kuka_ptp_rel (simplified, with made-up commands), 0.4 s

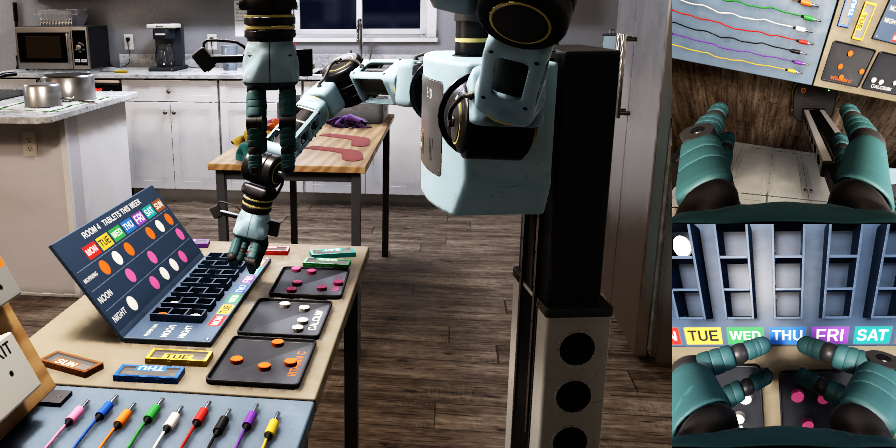R joints 94 61 -124 113 -115 57 -19, 449 -274 50, 21 -4 -98, -18 -98 0, 22, tips 19 -19 109, 19 19 109, -19 19 109, -19 -19 109. L joints 3 125 20 116 -49 93 -58, 358 312 400, 0 0 -100, 0 -100 0, 112, tips 19 66 131, 19 -66 131, -19 -66 131, -19 66 131. Torso joints 733. Base. Camera 318 1277 572, -3 -96 -26, -100 4 -1

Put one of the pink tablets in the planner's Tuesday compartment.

R: PTP_REL {A1 -6.15, A2 14.74, A3 0.62, A4 9.34, A5 -9.91, A6 -0.39, A7 -2.21}
L: PTP_REL {A1 -0.31, A2 0.05, A3 -0.01, A4 -0.16, A5 -0.08, A6 -0.15, A7 -0.13}
